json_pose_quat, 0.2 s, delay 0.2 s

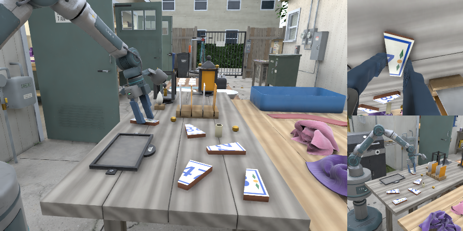R 433 506 24, 30 2 -95, 46 87 16, 44. Base. Camera 586 -411 310, -5 96 -29, 100 5 0
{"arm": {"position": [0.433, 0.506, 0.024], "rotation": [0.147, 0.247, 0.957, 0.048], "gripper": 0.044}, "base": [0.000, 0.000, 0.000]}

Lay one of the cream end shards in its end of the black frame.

{"arm": {"position": [0.432, 0.506, 0.025], "rotation": [0.147, 0.247, 0.957, 0.050], "gripper": 0.033}}
